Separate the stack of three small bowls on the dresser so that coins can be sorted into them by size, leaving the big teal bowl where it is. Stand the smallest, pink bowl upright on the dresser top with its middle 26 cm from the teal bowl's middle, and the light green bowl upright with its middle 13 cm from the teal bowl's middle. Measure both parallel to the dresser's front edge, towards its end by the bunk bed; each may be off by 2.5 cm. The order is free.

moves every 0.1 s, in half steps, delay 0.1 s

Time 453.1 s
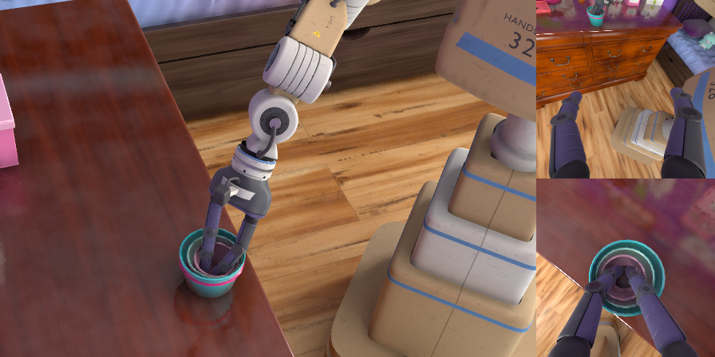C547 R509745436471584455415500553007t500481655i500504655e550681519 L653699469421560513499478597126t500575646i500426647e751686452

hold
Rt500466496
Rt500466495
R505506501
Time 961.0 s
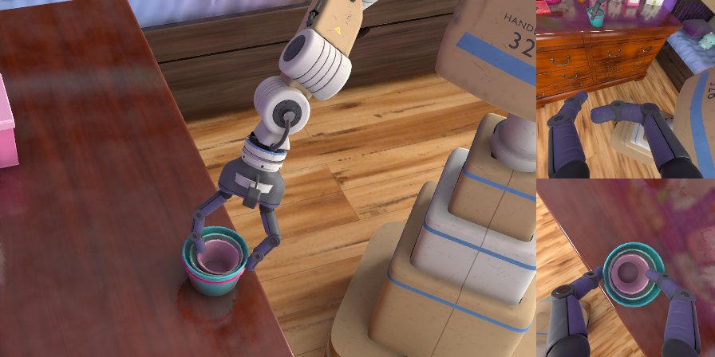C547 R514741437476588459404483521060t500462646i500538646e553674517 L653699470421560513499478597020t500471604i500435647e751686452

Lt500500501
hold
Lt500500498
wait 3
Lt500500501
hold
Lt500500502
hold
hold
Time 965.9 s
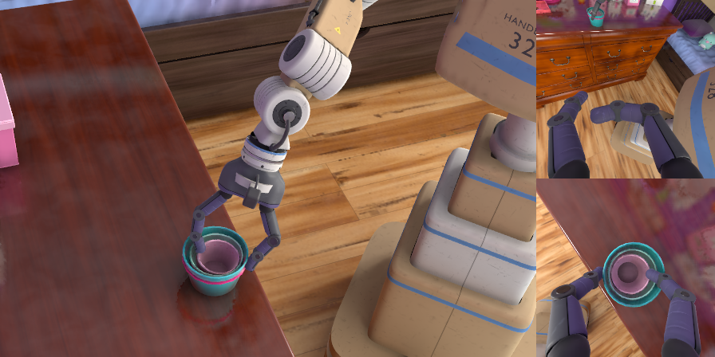C547 R514741437475588459404483521059t500462646i500538646e553674518 L653699470421560513499478597020t500471604i500435647e751686452

R503496505502500503500 Lt500500501
R503496505502500503500
R503496505500500504500
Lt500500498
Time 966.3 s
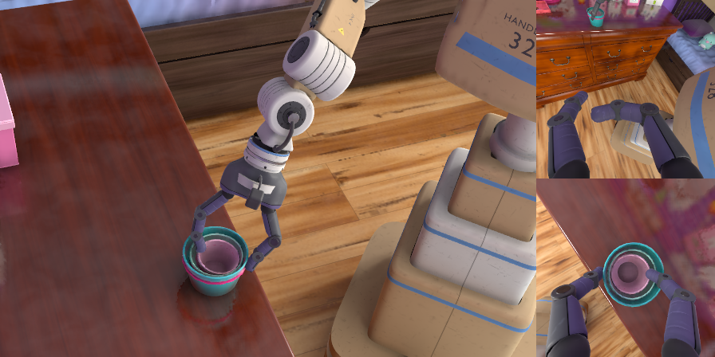C547 R514741437473587460404480521059t500462646i500538646e554674517 L653699469421560513499478597020t500471605i500435647e751686452

R503494505500500504500 Lt500501498
hold
R503496505500500504500
R503496505500500504500
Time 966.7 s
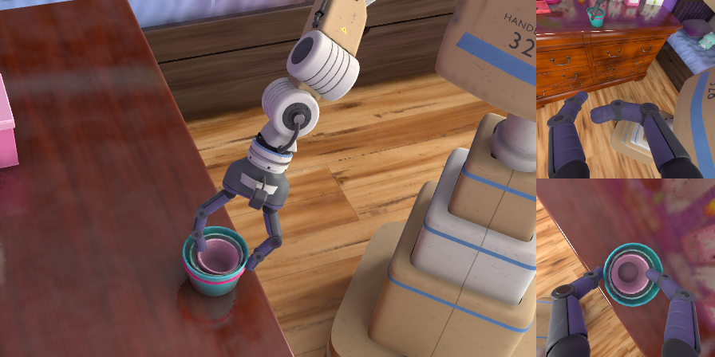C547 R514741437470587460405477521059t500462646i500538646e554673518 L653699470421560513499478597021t500472603i500435647e751686452

Lt500499501
R503494505502500503500
R503494505500500504500 Lt500499502
R503494505500500504500 Lt500500501
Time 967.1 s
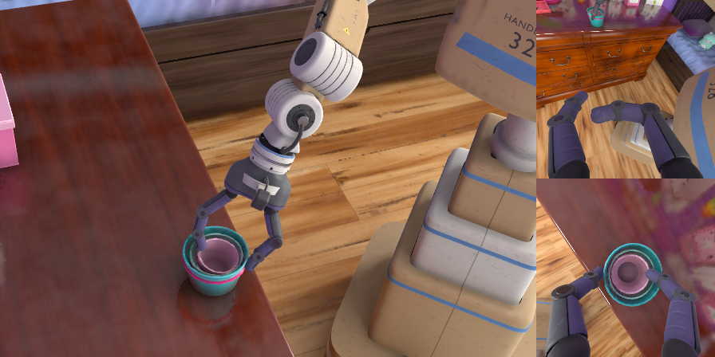C547 R514740437468586461406474520059t500462646i500538646e554673517 L653699470421560513499478597020t500471604i500435647e751686452

Rt500504500i500495500 Lt500501498
Rt500504499i500496500
Rt500501500i500501501
hold
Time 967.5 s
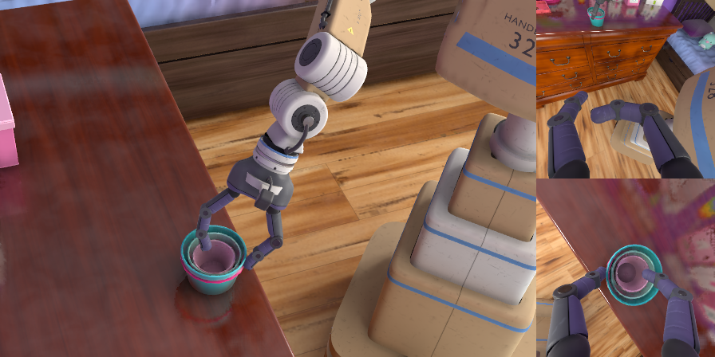C547 R514740437467586461406473520050t500466646i500532646e554672517 L653699469421560513499478597021t500472603i500435647e751686452

hold
Lt500500501
hold
Lt500499502
R500498504 Lt500499502
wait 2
Lt500501498
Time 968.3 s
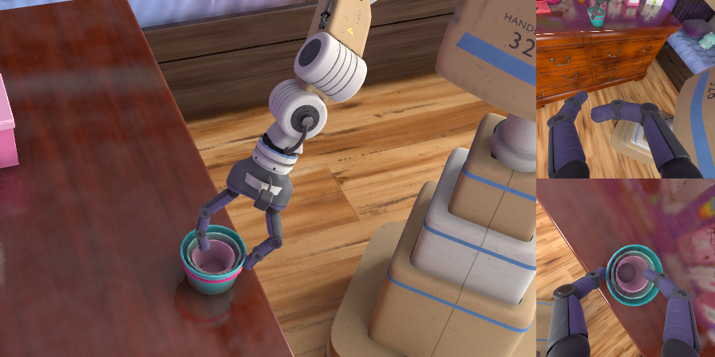C547 R514740437467586461406473520052t500465646i500533647e554673517 L653699470421560513499478597020t500471605i500435647e751686452

Rt500497500i500504500 Lt500501497
Rt500491500i500509500
Ri500508500
Rt500495500
Rt500499500 Lt500500501
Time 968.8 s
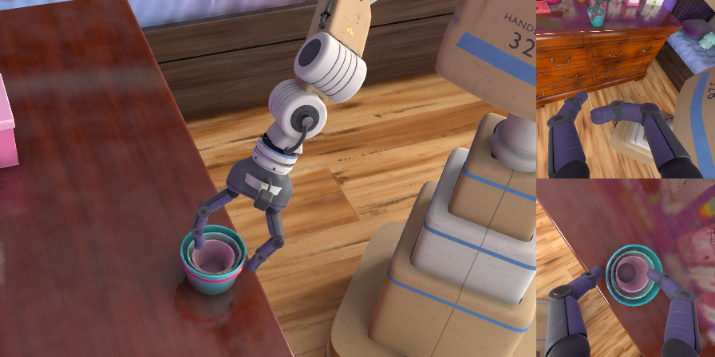C547 R514740437467586461406473520068t500457646i500541647e554673517 L653699470421560513499478597021t500472602i500435647e751686452

R501498506499500494500 Lt500500502
R501498506497500488500 Lt500499502
R500498507495500484500 Lt500499502
R495498508494500482500
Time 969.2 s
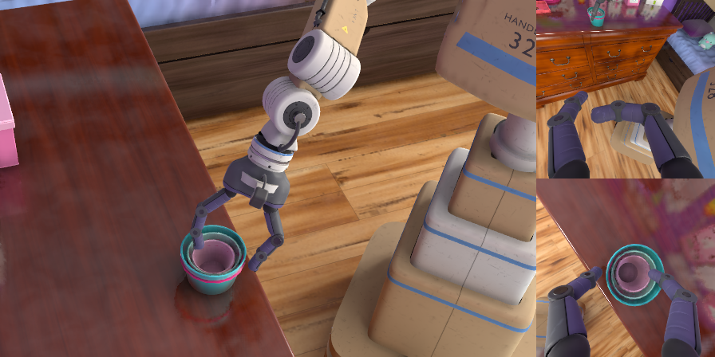C547 R514740437473587459404481521068t500457646i500542647e553673518 L653699469421560513499478597020t500471605i500435647e751686452

R494498506496500481500
R494498506497500483500 Lt500501498
R500500504497500490500 Lt500501497
R501502506497500495500
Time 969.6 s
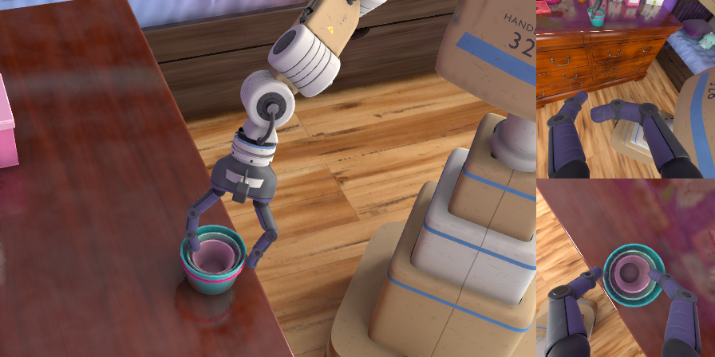C547 R513741437484589457403492521068t500457646i500542647e554676517 L653699469421560513499478597020t500472603i500435647e751686452

R502504508499500498500
R504504507 Lt500500501
hold
Lt500500502
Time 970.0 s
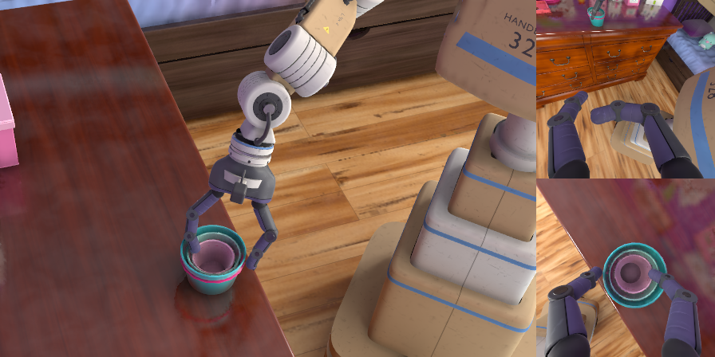C547 R513741437484589457403493521069t500457646i500542647e553676517 L653699470421560513499478597020t500472604i500435647e751686452

hold
R506500506
R509500507 Lt500499501
R509500507 Lt500500498
R507498508
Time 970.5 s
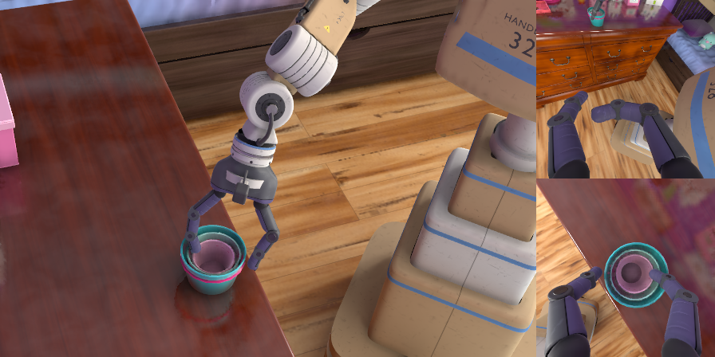C547 R514741437484589457403493521070t500457646i500544647e552676518 L653699470421560513499478597020t500471605i500435647e751686452

R504496507i500498500
R501492506i500497500
R499490505 Lt500500501
R499490505i500499500
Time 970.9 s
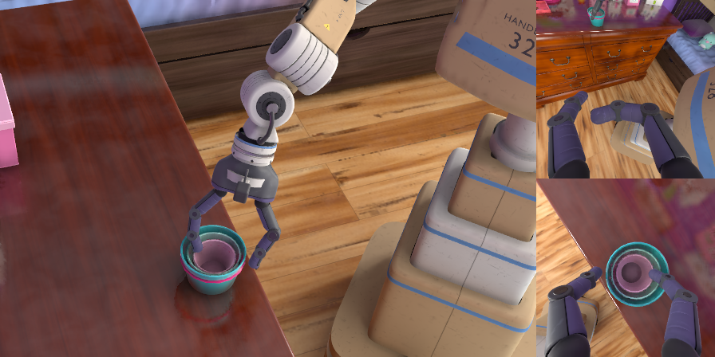C547 R513740438484589457403493521068t500457646i500542647e553675518 L653699470421560513499478597020t500472603i500435647e751686452

Lt500500502
hold
R501498506
hold
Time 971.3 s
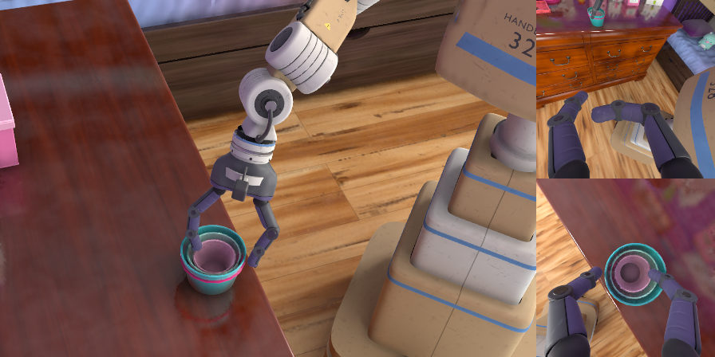C547 R513740438484589457403493521068t500457646i500542647e553675518 L653699470421560513499478597020t500472605i500435647e751686452

R499500505501500502500 Lt500500498
R496502505500500504500
R499502505
R501502506
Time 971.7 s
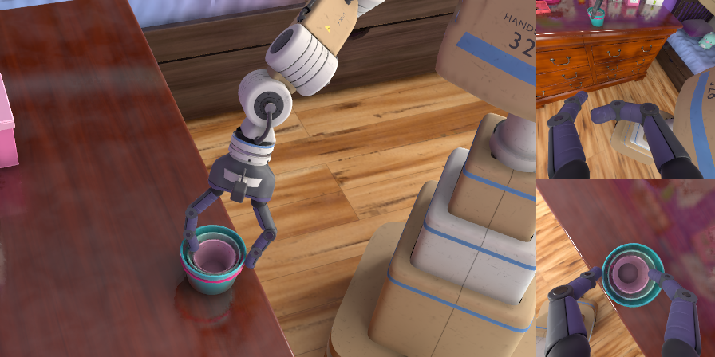C547 R512741438483589457403491521068t500457646i500541647e553676517 L653699469421560513499478597020t500472603i500435647e751686452

R503502505i500501500
R503504505 Lt500500501
Lt500500502
R501502506
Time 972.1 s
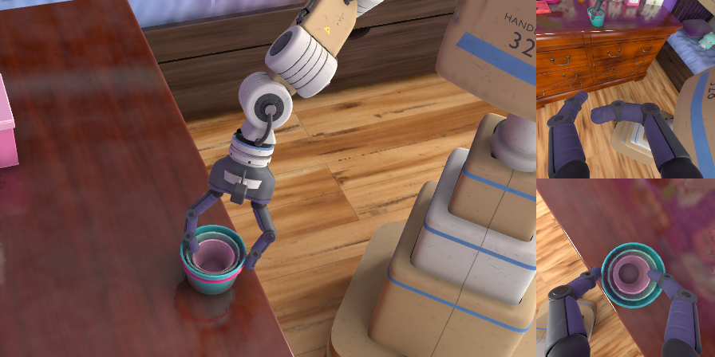C547 R512742438483589457403491521068t500457646i500541647e553676517 L653699469421560513499478597020t500472604i500435647e751686452

Ri500502500
R503500505
R503500505 Lt500500499
Ri500502500 Lt500500498
R501500506
hold
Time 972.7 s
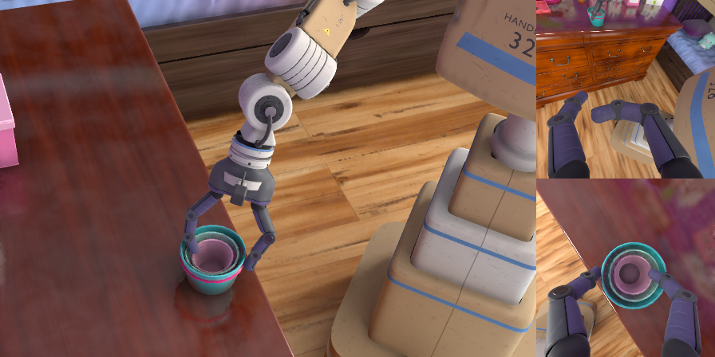C547 R512742437482589457403491521068t500457646i500542646e553677517 L653699470421560513499478597020t500472603i500435647e751686452

Lt500500501
hold
Rt500503500i500497500 Lt500500502
Rt500505500i500495500
Rt500505500
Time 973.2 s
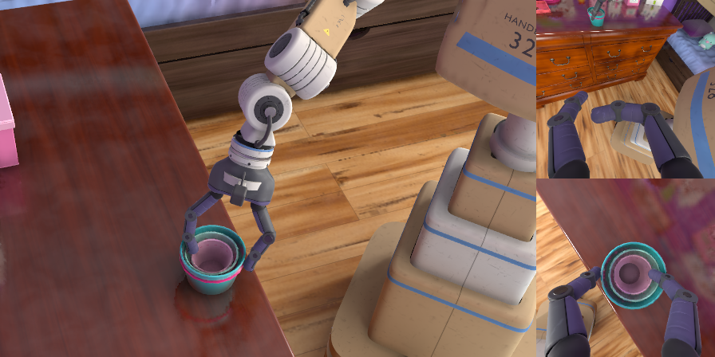C547 R512742438482589457403491521066t500459646i500541646e553677517 L653699470421560513499478597020t500472605i500435647e751686452

Rt500501500i500497500 Lt500500498
Rt500504499i500492499
Rt500508499i500487499
Rt500509499i500486499
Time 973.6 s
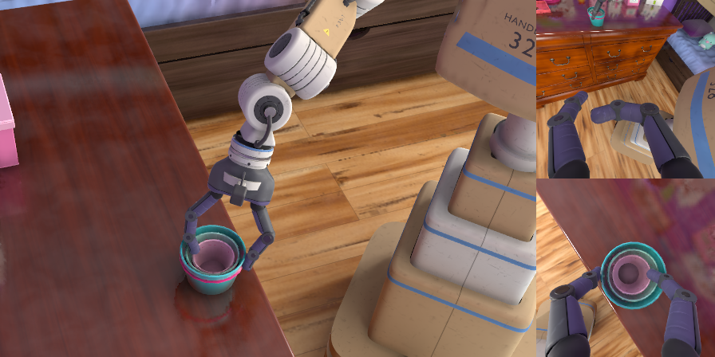C547 R512742438482589457403491521060t500461646i500538646e553677517 L653699470421560513499478597020t500472603i500435647e751686452

Rt500510499i500486498 Lt500500501
Ri500485498
Rt500510499 Lt500500502
hold
hold
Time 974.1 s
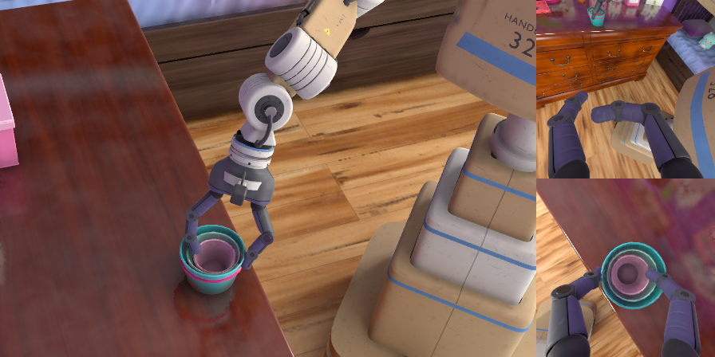C547 R512742438482589457403491521058t500463646i500537646e553677517 L653699470421560513499478597020t500472605i500435647e751686452

R503500505500500500500t500506499i500490499
Rt500508499i500486498 Lt500500498
R503500505501500502500t500509499 Lt500500497
Ri500485498
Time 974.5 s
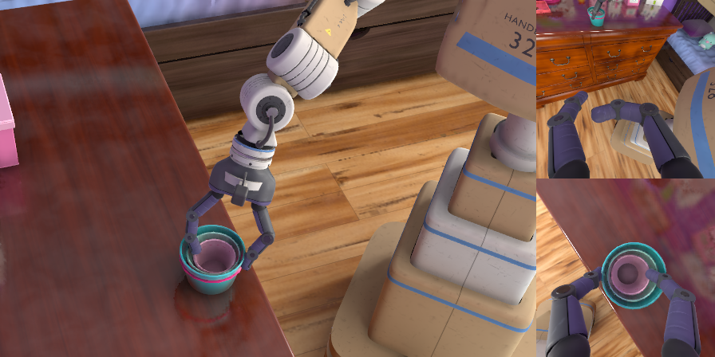C547 R512742437481589458403489521058t500463646i500537646e553677517 L653699470421560513499478597020t500472603i500435647e751686452

R504498507501500502500
Lt500500501
hold
Lt500500502
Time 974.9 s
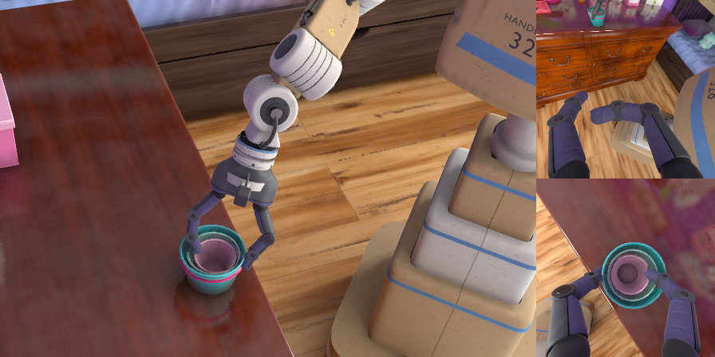C547 R512742438480589458403488521057t500463646i500537646e553676517 L653699470421560513499478597020t500472604i500435647e751686452

hold
Lt500500502
hold
hold
Lt500500498
Lt500500497
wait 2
Lt500500501
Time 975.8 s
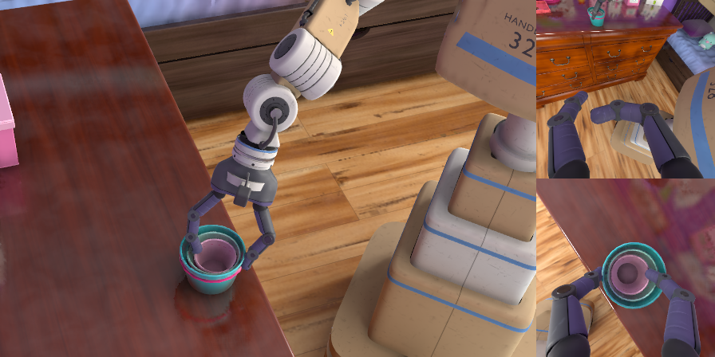C547 R512742438480589458403488521057t500463646i500537646e553676517 L653699470421560513499478597020t500471604i500435647e751686452

hold
Lt500500502
hold
hold
hold
Lt500500498
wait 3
Lt500500501
hold
Lt500500502
hold
hold
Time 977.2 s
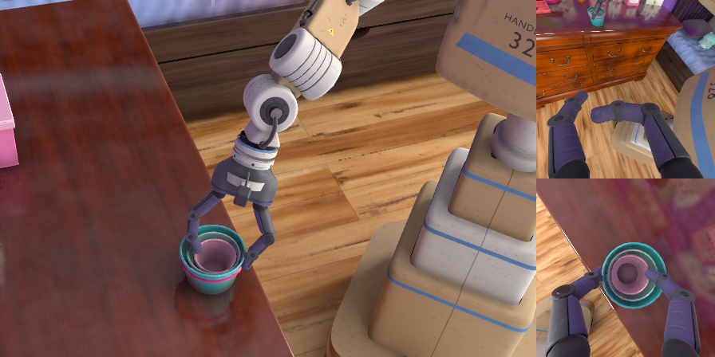C547 R512742438480589458403488521057t500463646i500537646e553676517 L653699470421560513499478597020t500471604i500435647e751686452

hold
Lt500500498
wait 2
R501498506498500501500
R503498505499500503500
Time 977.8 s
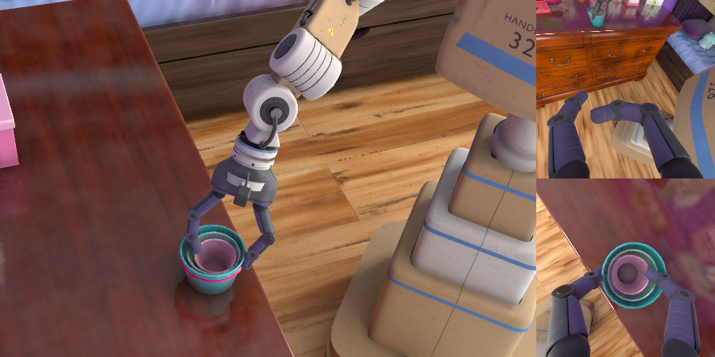C547 R512742438480588458403488521057t500463646i500537646e553676518 L653699470421560513499478597020t500471603i500435647e751686452

Lt500500501
R503496505501500502500 Lt500500502
hold
R503496505499500503500
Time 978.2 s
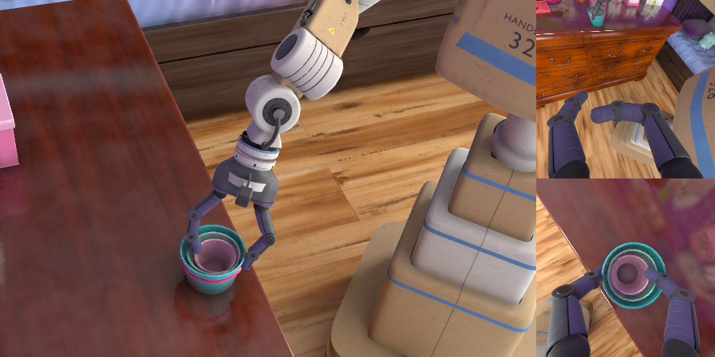C547 R512742437478588458403486521057t500463646i500537647e553676517 L653699469421560513499478597020t500471604i500435647e751686452

R503496505499500503500
Lt500500499
Lt500500498
hold
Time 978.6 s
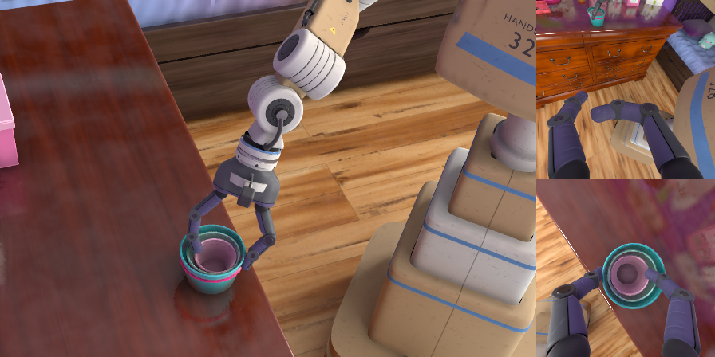C547 R512742437477588458403485521057t500463646i500536647e553675518 L653699470421560513499478597020t500471603i500435647e751686452

hold
Lt500500501
hold
R504496507 Lt500500502
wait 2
Lt500500498
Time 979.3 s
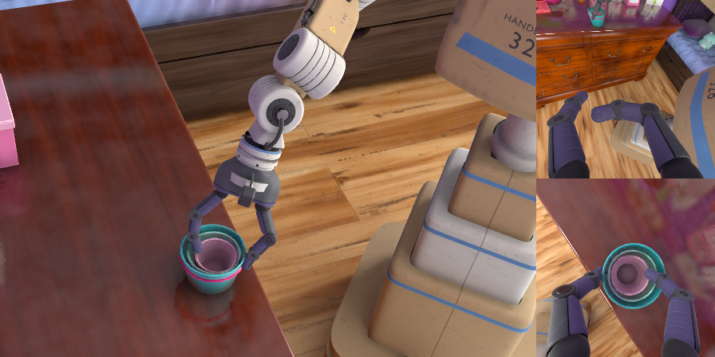C547 R512742438477588458403485521057t500463646i500536647e552675518 L653699470421560513499478597020t500471604i500435647e751686452

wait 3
Lt500500501
hold
Lt500500502
hold
hold
Lt500500498
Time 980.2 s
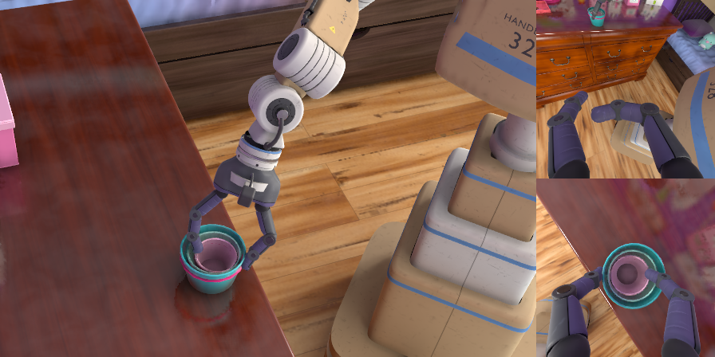C547 R512742438477588458403485521057t500463646i500536647e552675518 L653699470421560513499478597020t500471604i500435647e751686452

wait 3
Lt500500501
hold
Lt500500502
hold
hold
Lt500500498
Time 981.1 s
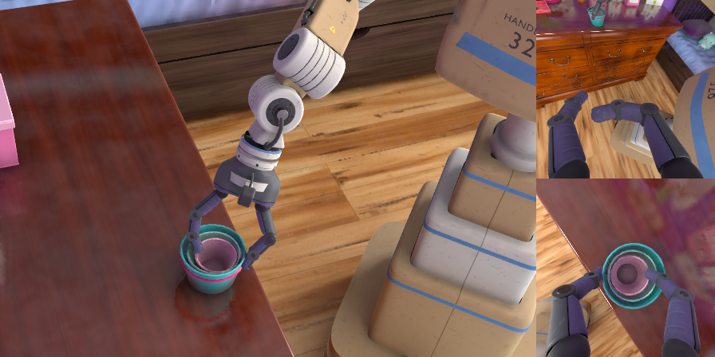C547 R512742438477588458403485521057t500463646i500536647e552675518 L653699470421560513499478597020t500471604i500435647e751686452

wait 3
Lt500500501
hold
Lt500500502
hold
R503496505501500502500
R503496505502500503500 Lt500500498
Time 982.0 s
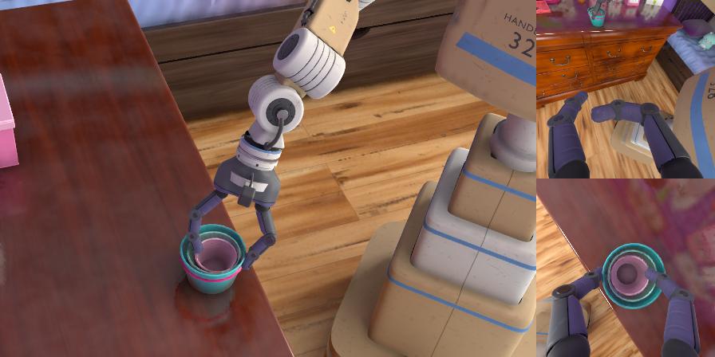C547 R512742438477588458403484521057t500463646i500536647e553675518 L653699470421560513499478597020t500471605i500435647e751686452

R503496505500500504500
hold
R503496505499500503500
Lt500500501
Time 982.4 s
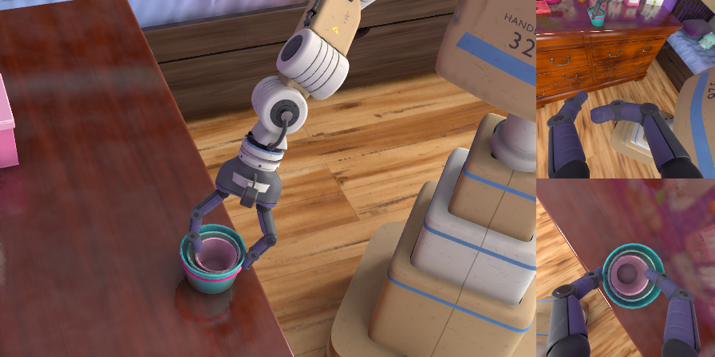C547 R512741438474587459404482521057t500463646i500536647e553674518 L653699470421560513499478597020t500471603i500435647e751686452

hold
Ri500486497 Lt500500502
Lt500500501
hold
Lt500500498
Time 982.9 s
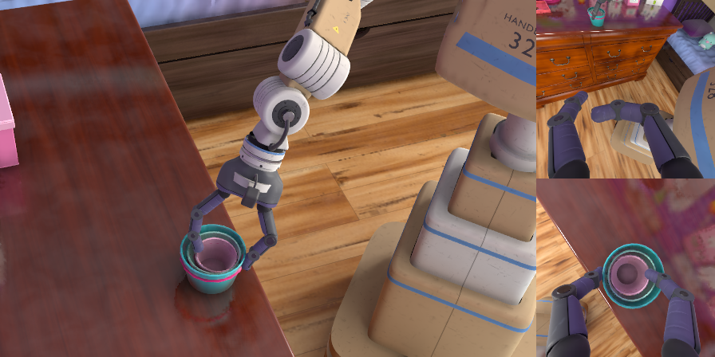C547 R512741438474587459404481521057t500463646i500536647e552674518 L653699470421560513499478597020t500471603i500435647e751686452

hold
hold
hold
Lt500500501
hold
Lt500500502
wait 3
Lt500500498
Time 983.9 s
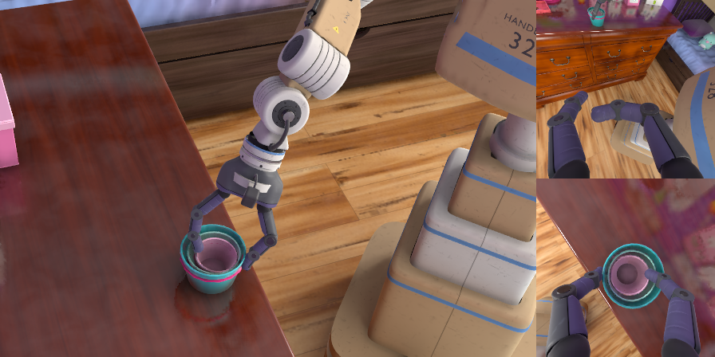C547 R512741438474587459404481521057t500463646i500536647e552674518 L653699470421560513499478597020t500471604i500435647e751686452

Lt500500497
hold
hold
Lt500500501
hold
Lt500500502
Lt500500502
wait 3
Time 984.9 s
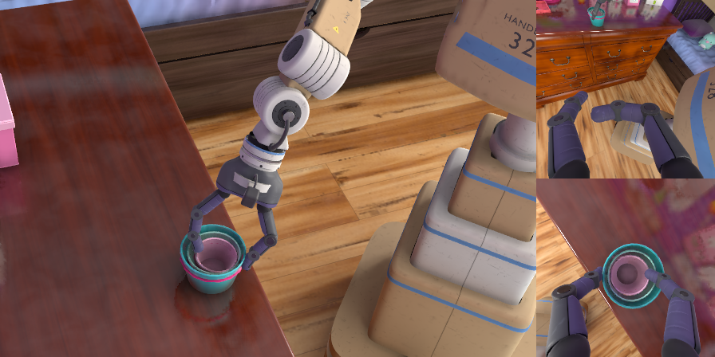C547 R512741438474587459404481521057t500463646i500536647e552674518 L653699470421560513499478597020t500471605i500435647e751686452

Lt500500498
hold
R503496505501500502500
hold
R503496505499500503500
R503496505500500504500 Lt500500501
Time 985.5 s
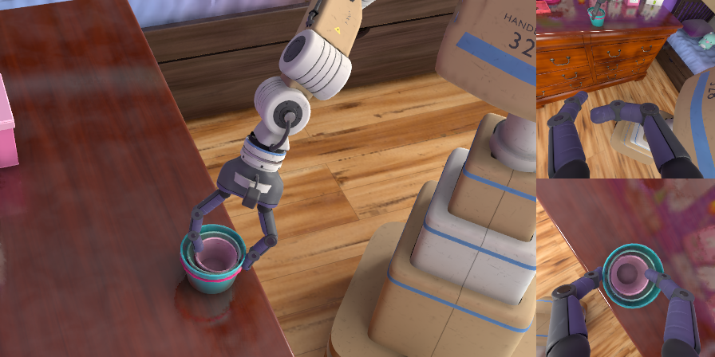C547 R512741438473587459404480521057t500463646i500536647e553674518 L653699469421560513499478597020t500471603i500435647e751686452

Lt500500502
R503496505501500502500
hold
hold
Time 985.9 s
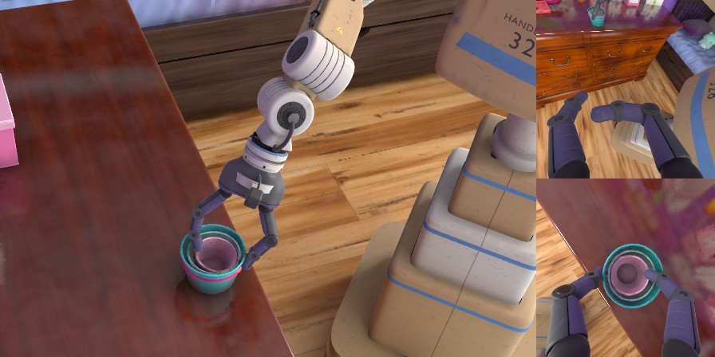C547 R513741438471587460405478521057t500463646i500536647e553674518 L653699470421560513499478597020t500471605i500435647e751686452

Lt500500499
Lt500500498
R503496505
hold
Lt500500501
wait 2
Lt500500501
hold
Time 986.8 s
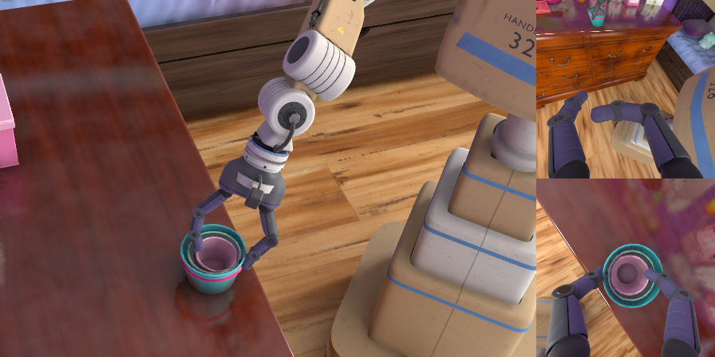C547 R513741438471587460405478520057t500463646i500536647e553674518 L653699470421560513499478597020t500471605i500435647e751686452

Lt500500499
hold
hold
hold
Lt500500501
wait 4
Lt500500499
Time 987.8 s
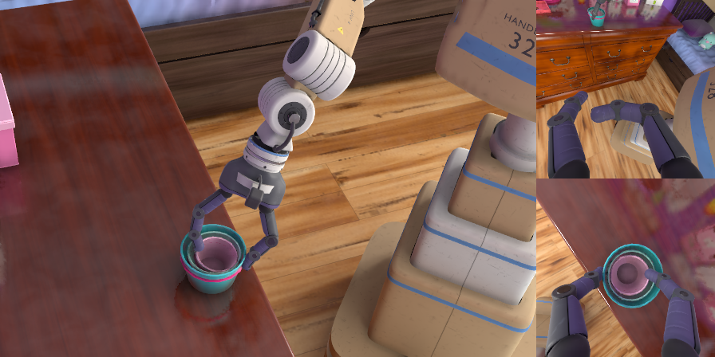C547 R513741438471587460405478520057t500463646i500536647e553674518 L653699470421560513499478597020t500471604i500435647e751686452

Lt500501498
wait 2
Lt500500501
hold
Lt500499502
hold
R503496505499500503500
Lt500500498
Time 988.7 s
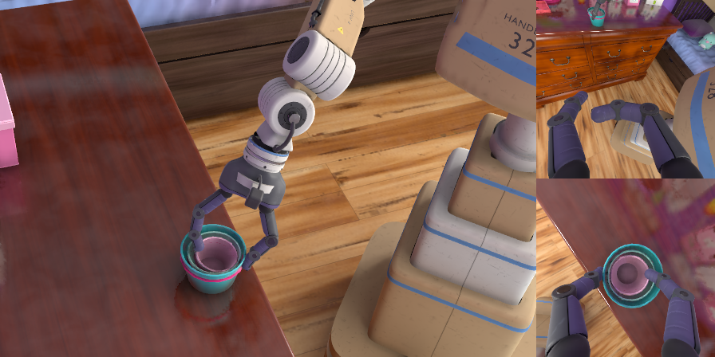C547 R513741438471587460405478520057t500463646i500536647e553674518 L653699470421560513499478597020t500471605i500435647e751686452

R503496505501500502500 Lt500501497
R503496505502500503500 Lt500501498
R503496505
R503496505499502503500
